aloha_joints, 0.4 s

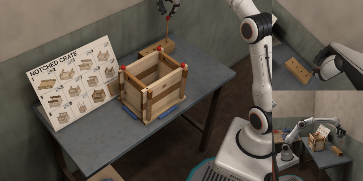R joints 37 27 62 3 68 -54, 687 -359 1079, 3 1 -100, 99 -14 3, 22, tips 22 45 176, 33 88 178, 9 89 177, -14 57 94, -30 55 84. Torso joints 401. Base. Camera 133 920 1925, 35 -60 -72, -87 -50 0
[0.644, 0.468, 1.082, 0.045, 1.195, -0.937, 0.16, 0.022, 0.045, 0.176, 0.033, 0.088, 0.178, 0.009, 0.089, 0.177, -0.014, 0.057, 0.094, -0.030, 0.055, 0.084, 0.401, 0.000, 0.000, 0.000]

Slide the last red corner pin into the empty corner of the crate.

[0.658, 0.558, 0.984, -0.035, 1.188, -0.807, 0.17, 0.022, 0.045, 0.176, 0.033, 0.089, 0.178, 0.009, 0.089, 0.178, -0.014, 0.057, 0.093, -0.030, 0.055, 0.084, 0.401, 0.000, 0.000, 0.000]
